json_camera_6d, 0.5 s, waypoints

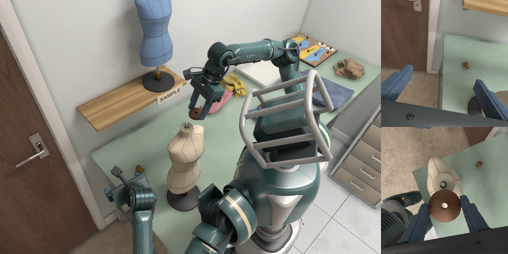R 22 -54 956, -32 76 56, -55 -63 55, 51. L -229 190 953, -46 -3 89, 82 -41 41, 100. Base. Camera 1201, 4 -68 -74
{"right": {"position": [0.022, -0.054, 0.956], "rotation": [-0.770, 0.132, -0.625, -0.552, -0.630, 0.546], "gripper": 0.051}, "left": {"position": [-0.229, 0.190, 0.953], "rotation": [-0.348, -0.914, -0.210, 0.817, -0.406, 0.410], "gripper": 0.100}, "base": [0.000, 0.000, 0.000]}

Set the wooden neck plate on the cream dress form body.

{"right": {"position": [0.016, -0.049, 0.955], "rotation": [-0.770, 0.132, -0.625, -0.552, -0.630, 0.546], "gripper": 0.046}, "left": {"position": [-0.229, 0.190, 0.953], "rotation": [-0.348, -0.913, -0.210, 0.817, -0.406, 0.410], "gripper": 0.100}, "base": [0.000, 0.000, 0.000]}
